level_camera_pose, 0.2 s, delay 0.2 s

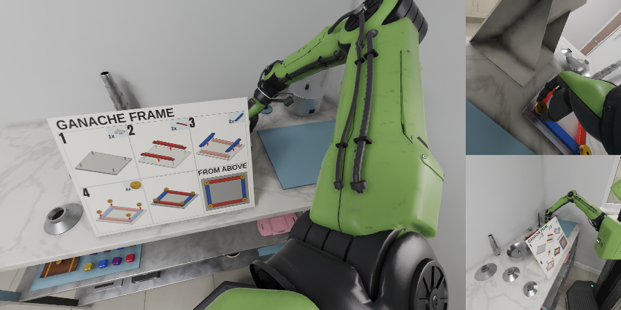R 45 451 499, 0 100 0, -94 0 -34, 6, tips 4 32 125, 26 61 125, 7 44 71, -10 42 64. Base. Head -38 48. Camera 492, 0 74 67, 100 0 0
R511613375500600500406500466006t500500500i500500500m500500500r500500500 B500500500 E500500

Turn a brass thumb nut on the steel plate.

R511613375500600500406500466000t514510497i491492497m500500499
